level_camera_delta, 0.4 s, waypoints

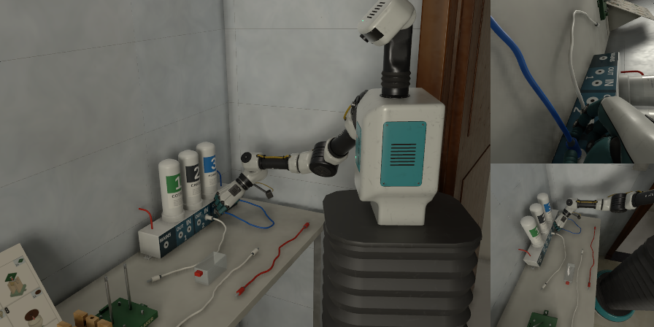R -128 794 1725, -54 78 32, -51 0 -86, 3, tips 18 34 105, 20 59 108, 6 45 63, -10 43 56, -22 42 51. Base. Camera 1646, -1 33 95, 100 4 0

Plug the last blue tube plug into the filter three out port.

R494500503500500500497t501511495i501487492m500500500r500500500l500500500 B500500500
